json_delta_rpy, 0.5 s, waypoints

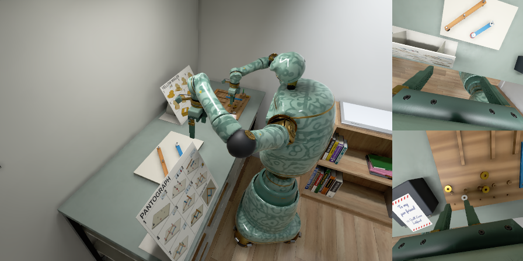R 442 -310 115, 0 0 -100, 2 -100 0, 31. L 417 343 345, 0 0 -100, 0 -100 0, 110. Base. Camera 111 1032 937, 32 -71 -63, -91 -42 1

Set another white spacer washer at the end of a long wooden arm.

{"right": {"position": {"x": -22.1, "y": -21.8, "z": -73.7}, "rotation": {"roll": 0.1, "pitch": 0.2, "yaw": 13.0}}, "left": {"position": {"x": 0.1, "y": 0.1, "z": -0.2}}, "base": {"forward": 0.0, "left": 0.1, "turn_left": 0.0}}
